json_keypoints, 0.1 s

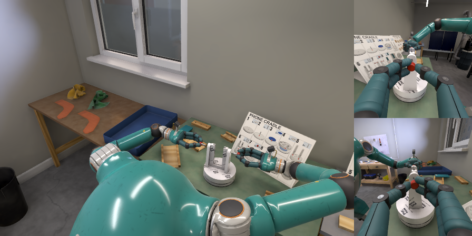R 517 -91 162, -17 99 -1, 99 17 0, 7, tips 0 -12 146, 12 12 146, -12 12 146. L 486 104 163, 14 -99 -1, -99 -14 1, 7, tips 0 12 145, 12 -11 146, -12 -13 146. Base. Camera -294 -351 855, 69 51 -52, 59 -81 -2
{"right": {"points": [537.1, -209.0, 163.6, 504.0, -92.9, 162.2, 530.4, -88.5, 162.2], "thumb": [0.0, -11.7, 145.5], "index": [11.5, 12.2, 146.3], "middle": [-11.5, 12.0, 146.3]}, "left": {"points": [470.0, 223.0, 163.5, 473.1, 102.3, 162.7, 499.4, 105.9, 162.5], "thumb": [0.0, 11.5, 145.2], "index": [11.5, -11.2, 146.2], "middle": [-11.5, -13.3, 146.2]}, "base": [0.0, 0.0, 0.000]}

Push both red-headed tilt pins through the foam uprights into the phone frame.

{"right": {"points": [537.2, -209.3, 164.1, 507.5, -92.6, 162.7, 527.2, -89.3, 162.7], "thumb": [0.0, 4.5, 137.9], "index": [11.5, 0.8, 141.5], "middle": [-11.5, -1.8, 140.0]}, "left": {"points": [470.4, 222.4, 163.6, 476.8, 102.2, 162.6, 496.6, 104.9, 162.5], "thumb": [0.0, -4.0, 138.2], "index": [11.5, -0.5, 141.5], "middle": [-11.5, 0.1, 140.8]}, "base": [0.1, 0.0, 0.000]}
